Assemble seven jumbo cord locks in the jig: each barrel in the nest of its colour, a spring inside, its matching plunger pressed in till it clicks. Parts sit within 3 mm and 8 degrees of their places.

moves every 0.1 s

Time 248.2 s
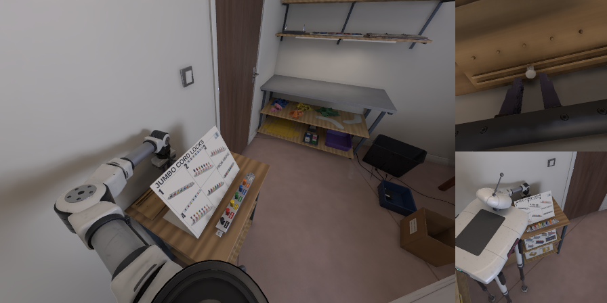C541 R418657389486599508451500413028e418581297

hold
hold
hold
R499505500e500507500
R499510500
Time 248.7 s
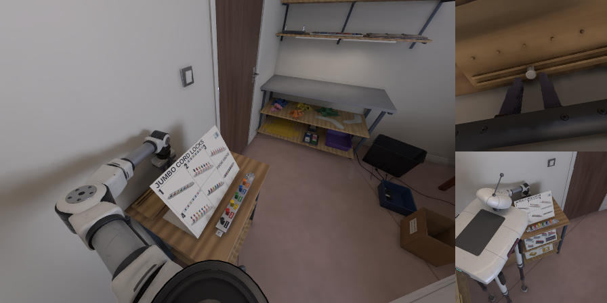C541 R417657390486599508451500413028e418581297

R500513500
R501510500
R500507500
R500504500
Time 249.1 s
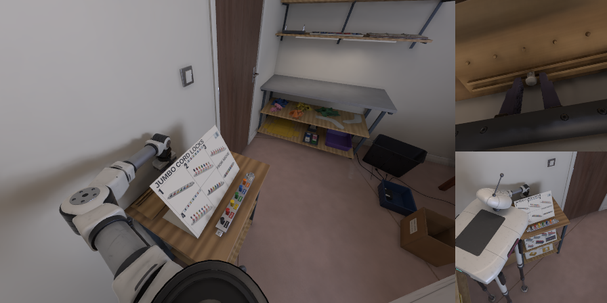C541 R417661390486599508451500413028e418584297

R500502500
hold
R500500500500500500472
hold
hold
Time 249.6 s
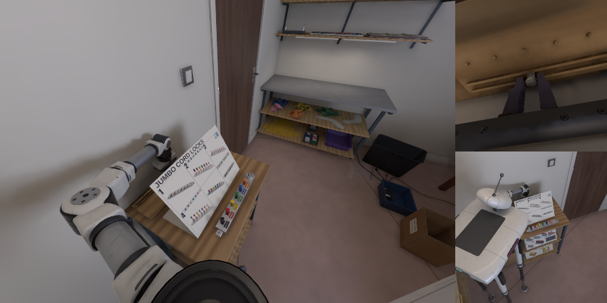C541 R417662390486599508451500413021e418584297

hold
hold
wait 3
R500489500
R500477500
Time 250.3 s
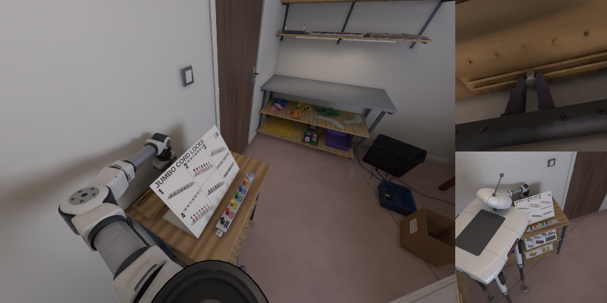C541 R417659390486599508451500413017e418583297

R500464500
R501457501
R504450502
R508448503
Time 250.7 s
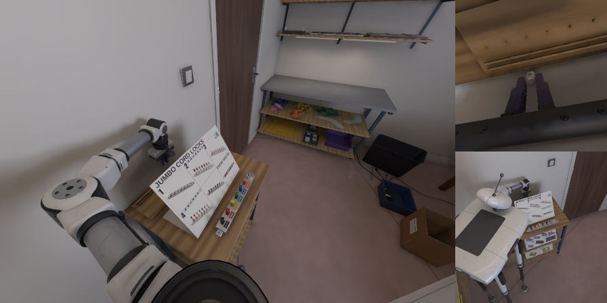C541 R419640390486599508451500413017e417574296

R512448504
R515448505
R517449505
R519450506500500499500
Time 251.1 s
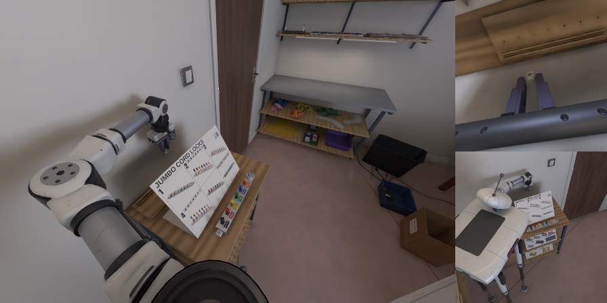C541 R425618392485599508451500413017e420563298

R522451506
R524453505
R530456503
R535461500
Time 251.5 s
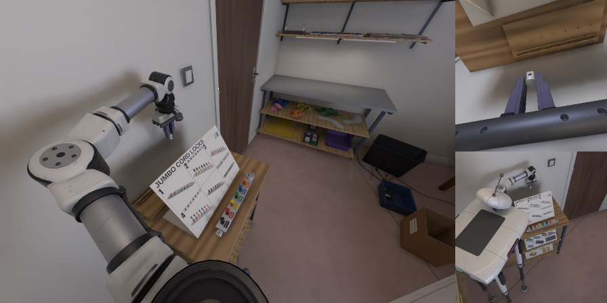C541 R436599394486599508451500413017e425553301

R542468498
R547476495
R551485493
R552493491
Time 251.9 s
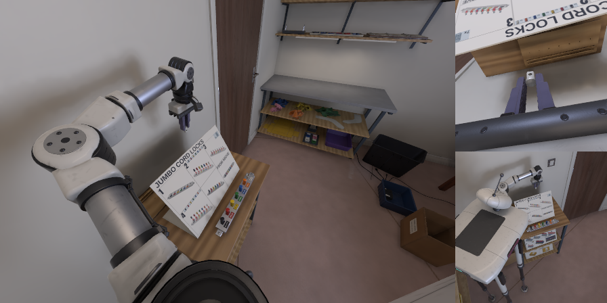C541 R456590391486599508451500413017e430546304

R553500490
R553506490
R552514491
R550520492
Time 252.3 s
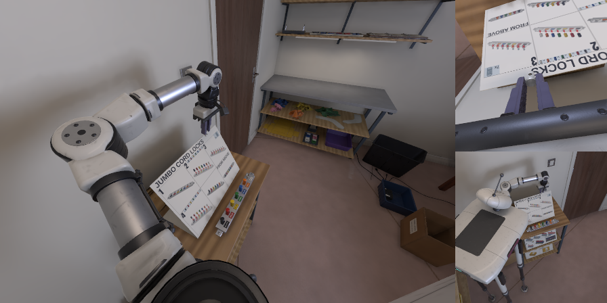C541 R478593387486599508451500413017e435545308

R547526494
R544531496
R541536497
R539538498500500500500
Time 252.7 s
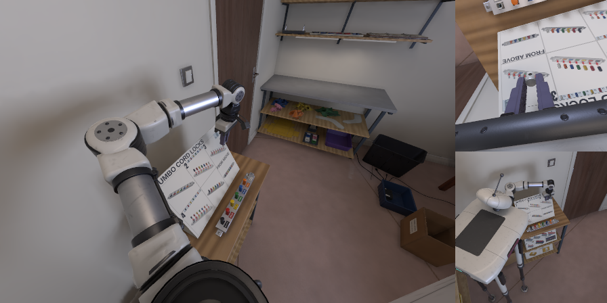C541 R494605385486599508451500413017e441549315

R536541499
R534543499
R533543499e517524518
R533543500
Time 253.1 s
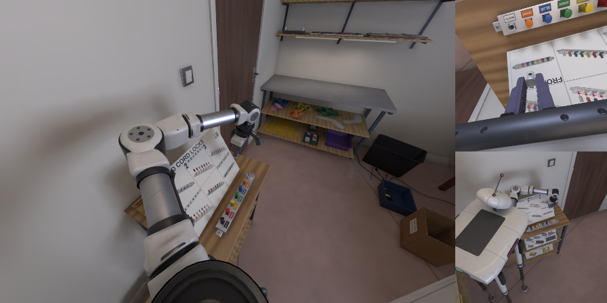C541 R511625384486599507452499413017e448558323

R532544500
R531544500
R527543500
R522541499
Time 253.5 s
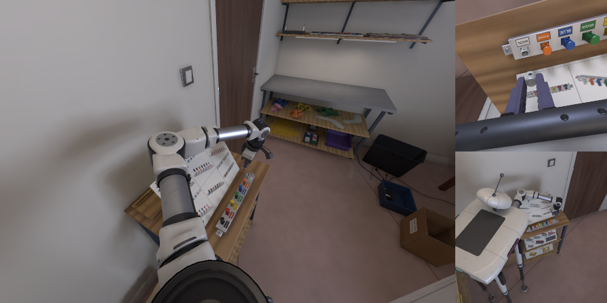C541 R523643384486599507452499413017e457568330

R514535500
R507527500
R503515500500500500500
R500505500
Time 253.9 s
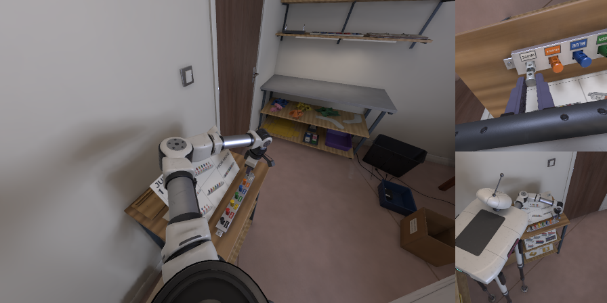C541 R526653384486599507452500413017e461574332

hold
hold
R500500500500499500500
R500501499501498500500
R500502499501497500500
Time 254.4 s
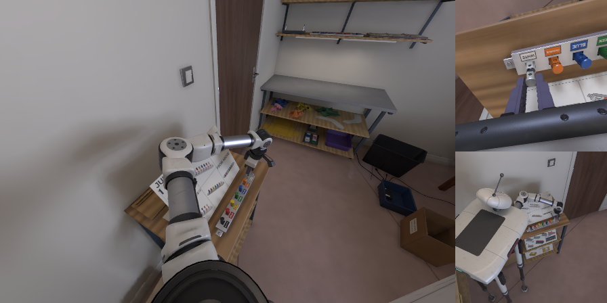C541 R526653383486599508453500412017e461574332

R499504499
R500506500
R500506500
R500506500
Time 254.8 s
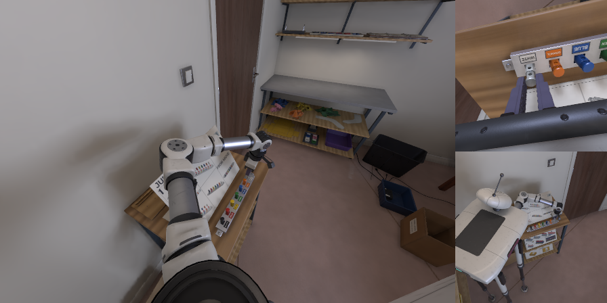C541 R526655383486599508454500411017e461575332

R500506500
R500506500
R500506500
R500506500
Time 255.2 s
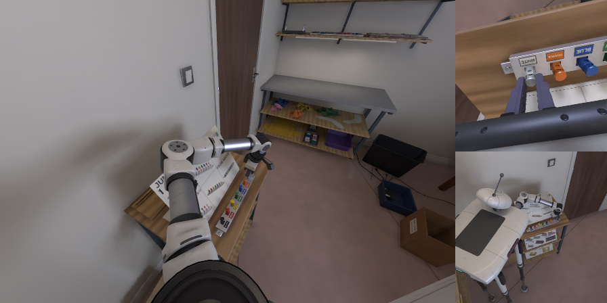C541 R526658383486599508454500411017e462576332

R500506500
R500507500
R500510500
hold
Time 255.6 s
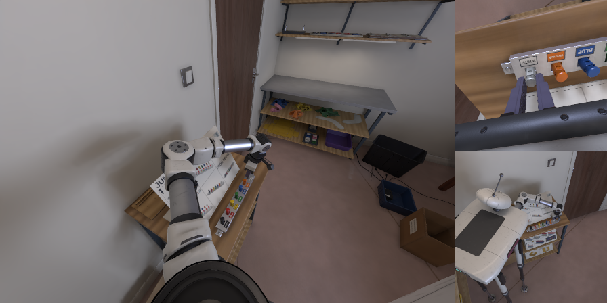C541 R526659384485599508455501411017e462577333

R500510499
hold
hold
R500504499
